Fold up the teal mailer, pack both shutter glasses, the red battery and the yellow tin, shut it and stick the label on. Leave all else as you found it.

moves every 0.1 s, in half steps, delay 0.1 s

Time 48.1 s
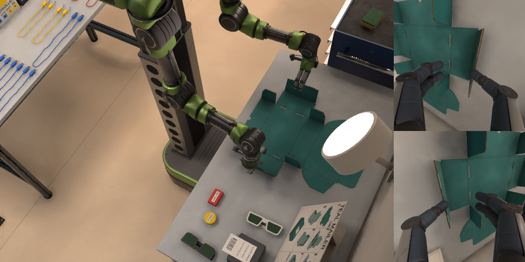C560 R514937462523589539545455577047t500474644i512538647m488538647e439869503 L566937551478589461545545577047t500526643i512462647m488462647e495869599

R503504512t500494502 L491502493t500507502
R483506479t500490503 L508506525t500510502
R468506454t500487503 L524506550t500512503
R462504444t500486502 L529504559t500513502
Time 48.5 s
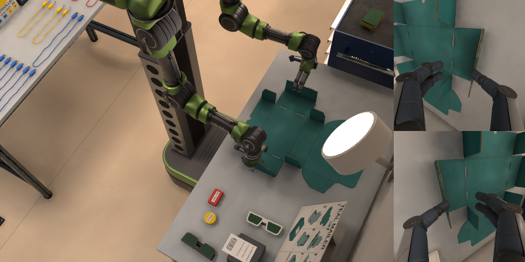C560 R513936461524589540545454576048t500472645i512538647m488538647e439869503 L566936552477589460545546577050t500529644i512462647m488462647e494869599

R471502456t500488501 L524502547t500511501
R483496473t500495500 L513496528t500504500
Rt500499499 Lt500500499
Rt500502499
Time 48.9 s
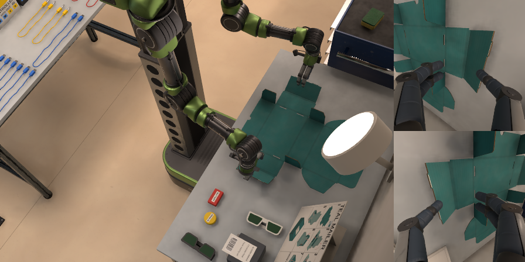C560 R509937455524588541545453576061t500459646i512538647m488538647e439869502 L570937559476588459544547576061t500541646i512462647m488462647e495869599

hold
L499500502t500499500
R506500499501500498500 L493498497497500500500
R527502491505502494500 L462486480492500504500
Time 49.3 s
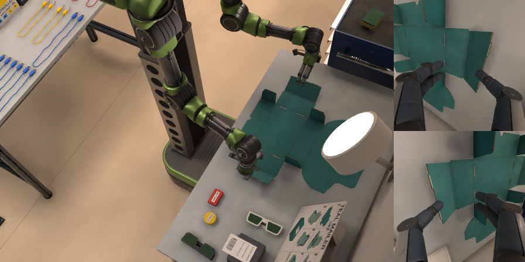C560 R509937455524588541545453576060t500461645i512538647m488538647e439869502 L570937559476588459544547576060t500539645i512462647m488462647e495869599

R552502486509504489500 L426472461485498506500
R572502481512508484500 L391464444478496508500
R583502479514510483500 L374464433474496510500
R589502479515510481500 L368474425472496513500
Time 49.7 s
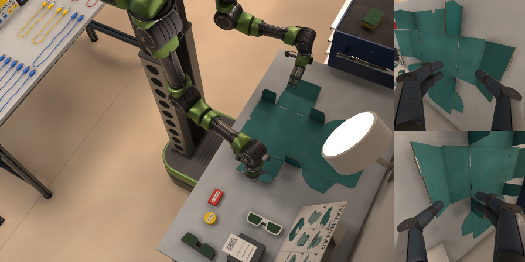C560 R520937452532583545544445571060t500461645i512538647m488538647e446868496 L555932550474583450541556572060t500539645i512462647m488462647e485869604

R595504481516510480500 L367486420470496515500
R598506489516510480500 L371502415470496515500
R601506499517510478500 L373514412469496513500
R600506513516512480500 L373520409469494513500
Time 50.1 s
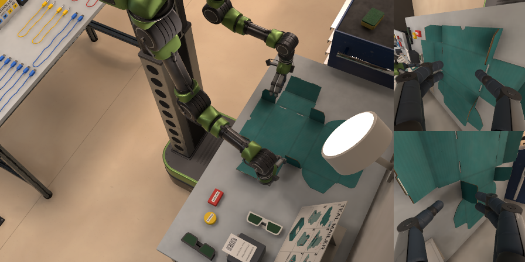C560 R535938449542575550541435564060t500461645i512538647m488538647e454866489 L535930538470573439536568564060t500539645i512462647m488462647e477868610

R598508522516512480500 L373524409469494513500
R593508531518512481500 L373526409470494512500
R588510537516510480500 L373528409472496513500
R578508540515510481500 L373528409472496513500
